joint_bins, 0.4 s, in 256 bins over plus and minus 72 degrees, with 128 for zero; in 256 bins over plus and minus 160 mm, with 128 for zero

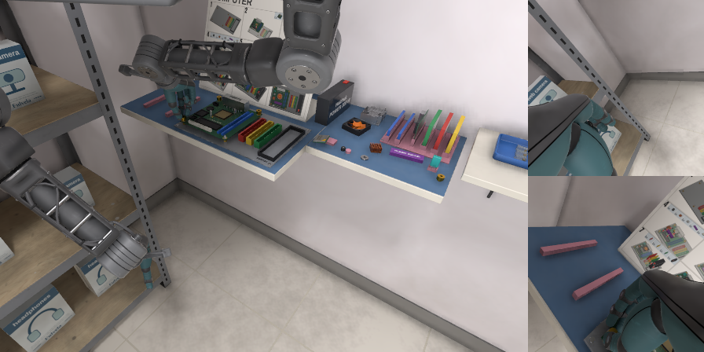R joints 28 7 -81 88 -8 -82 87, 392 83 917, 0 0 -100, 100 -9 0, 8, tips 18 38 123, 23 60 124, 6 61 124, -10 40 63. L joints -9 7 -83 44 -48 -63 145, 75 113 632, -1 0 -100, -88 -48 1, 96, tips 15 12 123, 21 -106 124, 4 -106 125, -13 -107 122. Torso joints 577. Camera -371 -267 1364, 76 11 -64, 15 -99 0

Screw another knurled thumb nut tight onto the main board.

144 144 115 136 152 168 86 35 127 129 128 128 124 128 128 125 128 128 128 128 128 129 128 129 128 128 128 255 128 128 128 128 128 128 128 128 128 128 128 128 127
